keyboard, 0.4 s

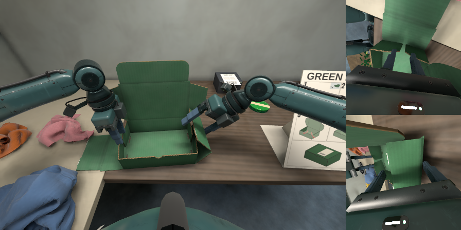R 79 350 334, -66 75 8, 75 63 21, 100. L -171 366 309, 12 99 -4, -10 5 99, 37. Base. Head 0 42. Camera 443, 0 67 74, 100 0 0

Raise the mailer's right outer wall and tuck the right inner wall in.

R> a25 w11 e1 j2 x13
